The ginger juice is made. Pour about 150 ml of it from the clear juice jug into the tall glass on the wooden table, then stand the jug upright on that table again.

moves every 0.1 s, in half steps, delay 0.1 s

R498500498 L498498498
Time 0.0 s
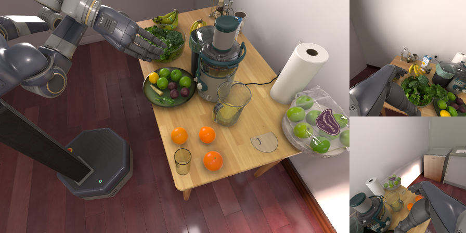C557 R479581369554570547565502424096t515488623i521606624m504606625r487607622l472604602e416588426 L420606505552573455431504427096t515512623i521394624m504394625r487393622l472396602e337635488

Rt507504501i500503499m500501500
Rt537527501i501509496m500509499r500504499
Rt558557487i503525486m500522495r499513495l497504497
Rt552582467i505531479m500539482r497528485l494509493
Rt512589453i505530475m500536479r495531480l490516486
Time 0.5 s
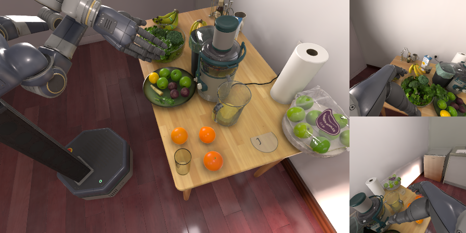C557 R479582369554570547565502424083t563523620i523621617m504622623r487615619l471605602e416588426 L420606505552573455431504427096t515512623i521394624m504394625r487393622l472396602e337635488

Rt487564463l491516485
Ri501505495m501508493r498510491l494508492
Rt489510495i500497502m501500500l497503496
Rt496503499i499480512m500488509r500496503l499500499
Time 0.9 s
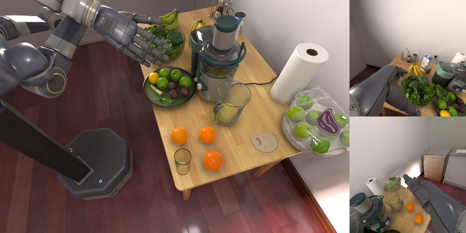C557 R479582369554570547565502424032t562600576i526641600m504651604r483642601l462618591e416588426 L420606505552573455431504427096t515512623i521394624m504394625r487393622l472396602e337635488

Rt501498502i497457512m500463516r502477513l501492504
Rt501497503i497449502m500446509r503454513l504473508
Rt501497502i498461493m500451500r503449504l506458502
Rt504497501m500468492r502461495l505464495
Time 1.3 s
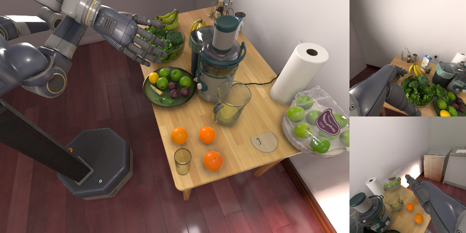C557 R479582369554570547565502424000t561599578i523592611m504606619r485608615l464599600e416588426 L420606505552573455431504427096t515512623i521394624m504394625r487393622l472396602e337635488

Ri500494496
Rt503498501i500498499r501493496
Rr500497497l501496497
R502500498500500498500r500498498
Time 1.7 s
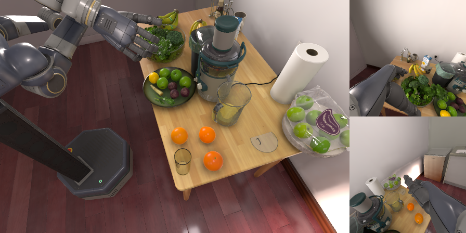C557 R479582369554570547565502424000t565596579i523581605m504584612r487580607l468571593e416588426 L420606505552573455431504427096t515512623i521394624m504394625r487393622l472396602e337635488

R503504495499502494500
R505508495498504490500
R509510496498504486500
R515516495495504483500
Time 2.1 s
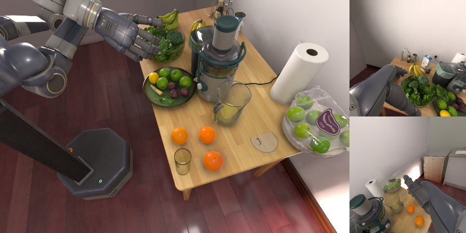C557 R480583368558567545563497423000t564596579i523580605m504584612r487578606l469568591e416593427 L420606505552573455431504427096t515512623i521394624m504394625r487393622l472396602e337635488

R521522494488506478500
R523526494481508475500
R525528493477508476500
R527526493474508478500
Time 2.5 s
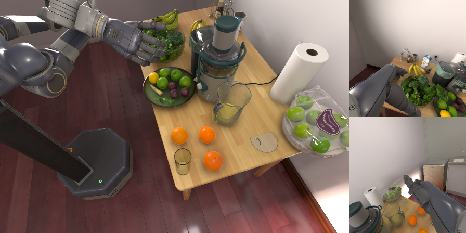C557 R486588367571561535558478421000t564596579i523580605m504584612r487578606l469568591e415610429 L420606505552573455431504427096t515512623i521394624m504394625r487393622l472396602e337635488

R525524493470506481500
R523524494469504483500
R523524494467504484500
R523522494467504486500
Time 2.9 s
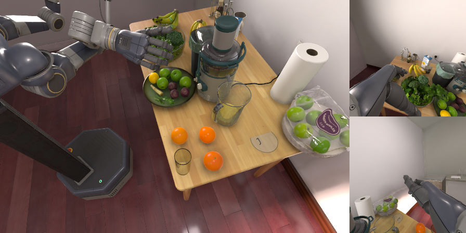C557 R492593366581556518550453427000t564596579i523580605m504584612r487578606l469568591e414632426 L420606505552573455431504427096t515512623i521394624m504394625r487393622l472396602e337635488

R521522494467502488500
R521522494467500488500
R523522494465498488500
R525524493465498488500
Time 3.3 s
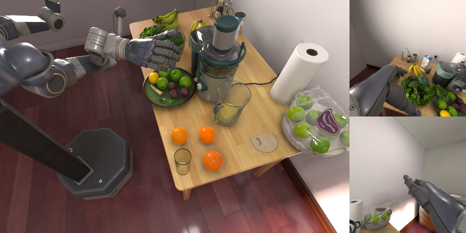C557 R498598364586551503543431442000t564596579i523580605m504584612r487578606l469568591e413652416 L420606505552573455431504427096t515512623i521394624m504394625r487393622l472396602e337635488

R527526493465496488500
R533530492467492488500
R541536489471486485500
R550546485481482483500
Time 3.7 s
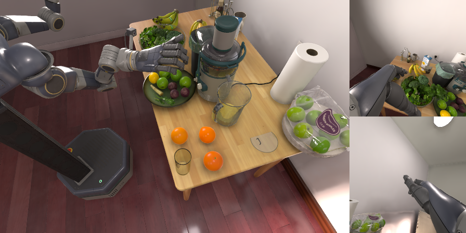C557 R505604363591542496538414465000t564596579i523580605m504584612r487578606l469568591e412670397 L420606505552573455431504427096t515512623i521394624m504394625r487393622l472396602e337635488

R560556481495476481500
R557556480511474482500
R549552481524478486500
R542544486530482487500
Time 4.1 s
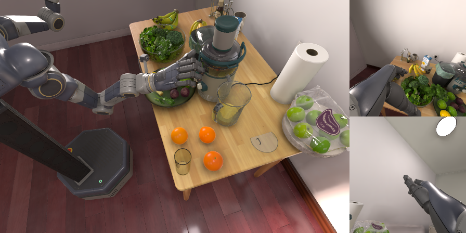C557 R518616359595530511532410471000t564596579i523580605m504584612r487578606l469568591e409679377 L420606504552573455431504427096t515512623i521394624m504394625r487393622l472396602e337635488

R535538490532484488500
R531536490535486490500
R531534490535488490500
R527532493533492492500
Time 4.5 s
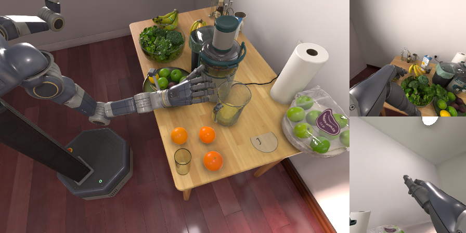C557 R526624357595517527528417452000t564596579i523580605m504584612r487578606l469568591e408682368 L420606505552573455431504427096t515512623i521394624m504394625r487393622l472396602e337635488

R523528494529494493500
R522526496530496495500
R521534492532496496500
R522534498533496494500
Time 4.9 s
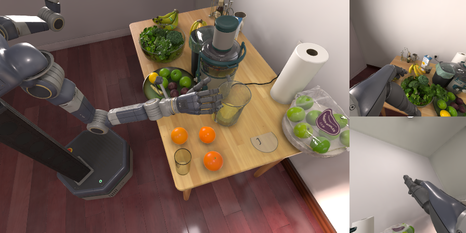C557 R532631356594505534527429435000t564596579i523580605m504584612r487578606l469568591e408682358 L420606505552573455431504427096t515512623i521394624m504394625r487393622l472396602e337635488

R524536496536500496500
R523536502536500496500
R521538502536500498500
R518538501536502500500
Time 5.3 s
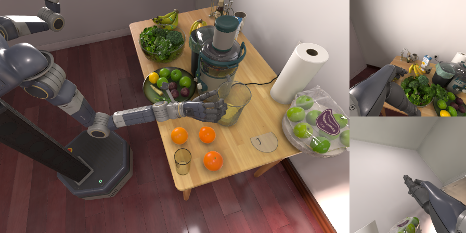C557 R538639356594492534525448418000t564596579i523580605m504584612r487578606l469568591e411681357 L421606505552573455431504427096t515512623i521394624m504394625r487393622l472396602e337635488

R515540503537506502500
R513544506535506502500
R510544508535506504500
R506544509535508504500
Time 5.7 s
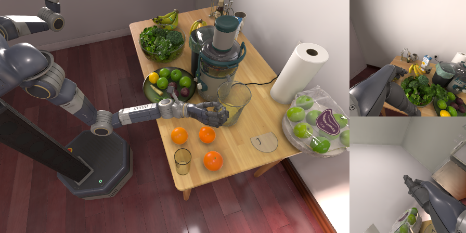C557 R542649356595485527523474406000t564596579i523580605m504584612r487578606l469568591e413681360 L420606505552573455431504427096t515512623i521394624m504394625r487393622l472396602e337635488

R504542511532510507500
R504538509528510507500
R504534509524508508500
R503530508519508507500
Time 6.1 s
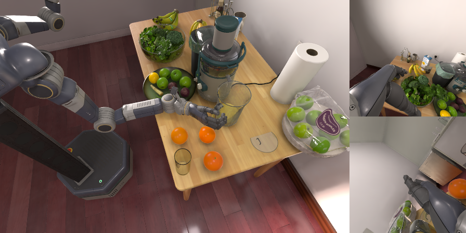C557 R543658358597484517516497401000t564596579i523580605m504584612r487578606l469568591e415680364 L420606505552573455431504427096t515512623i521394624m504394625r487393622l472396602e337635488

R501522506513506506500
R501514504511504504500
R500510502509504505500
R498508500505504503500
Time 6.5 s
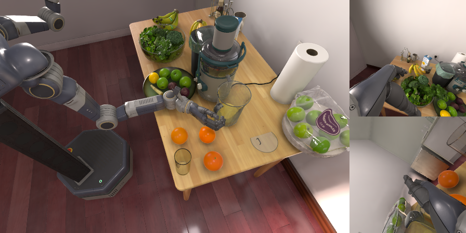C557 R544663359598486511512509401000t564596579i523580605m504584612r487578606l469568591e417679366 L420606505552573455431504427096t515512623i521394624m504394625r487393622l472396602e337635488

R498504500502502502500
hold
hold
hold
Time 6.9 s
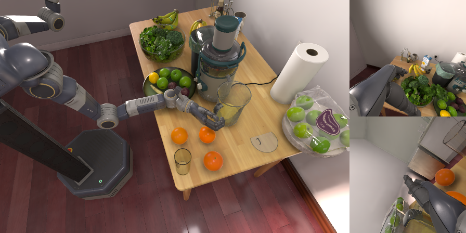C557 R544664360599488509510510401000t564596579i523580605m504584612r487578606l469568591e417679366 L420606505552573455431504427096t515512623i521394624m504394625r487393622l472396602e337635488

hold
R496496499
R496494499
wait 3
R500500500
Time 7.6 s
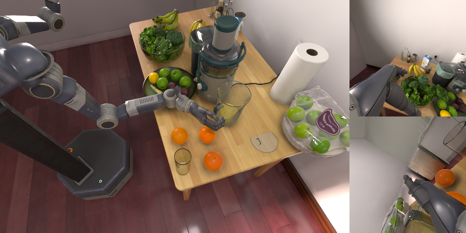C557 R544664359599488509510510401000t564596579i523580605m504584612r487578606l469568591e417679366 L420606505552573455431504427096t515512623i521394624m504394625r487393622l472396602e337635488

R503504504
R507508507
R512510512
R515514514
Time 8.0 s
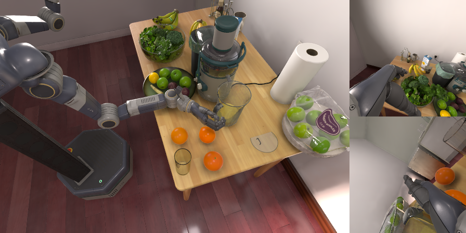C557 R546666361599487509510510401000t564596579i523580605m504584612r487578606l469568591e419678367 L420606505552573455431504427096t515512623i521394624m504394625r487393622l472396602e337635488

R515516516
R515514516
R511510516
R507504515
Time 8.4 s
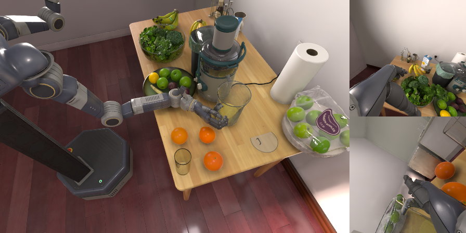C557 R549669365599487509510510401000t564596579i523580605m504584612r487578606l469568591e423676368 L421606505552573455431504427096t515512623i521394624m504394625r487393622l472396602e337635488

R505502515
R502500514
R500498510
R499500506
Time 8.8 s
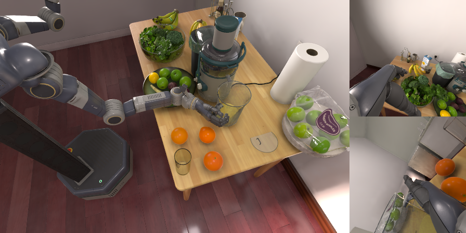C557 R550670368599487509510510401000t564596579i523580605m504584612r487578606l469568591e425675369 L421606505552573455431504427096t515512623i521394624m504394625r487393622l472396602e337635488

R499498504
hold
hold
hold
R498498498i499487493m500486492r501486492l501489493
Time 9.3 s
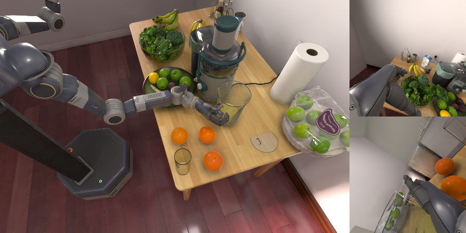C557 R551670368599488509510510401000t564596579i523580605m504584612r487578606l469568591e425675370 L420606505552573455431504427096t515512623i521394624m504394625r487393622l472396602e337635488

hold
Ri500488492m500487492r501487492l501490493
Ri500490491m501489490r501490490l499504503
Ri500491491m501490490r500491490
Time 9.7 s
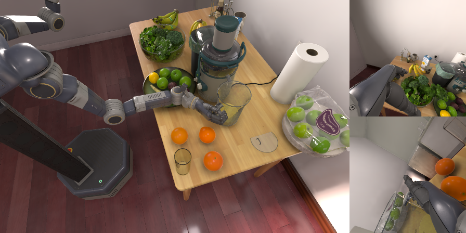C557 R551670368599488509510510401000t564596579i523565595m505568601r488562596l470558584e425675370 L420606505552573455431504427096t515512623i521394624m504394625r487393622l472396602e337635488

Ri500492490m500491489r500492489
Ri500493490m500492489r500493489l500502501
Ri500494490m500493489r500494489
Ri500494489m500493488r500494489
